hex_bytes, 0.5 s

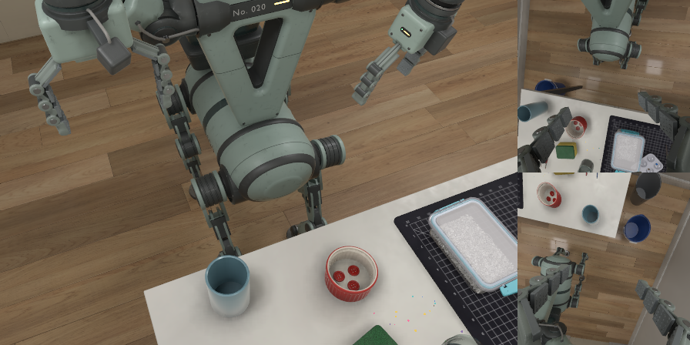R -181 422 422, 0 100 0, -93 0 -38, 116. L 209 526 600, -22 97 10, 72 9 69, 116. Camera 782, 0 79 62, 100 0 0

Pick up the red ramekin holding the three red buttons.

8008008008008008000003385879929339BB4D5000
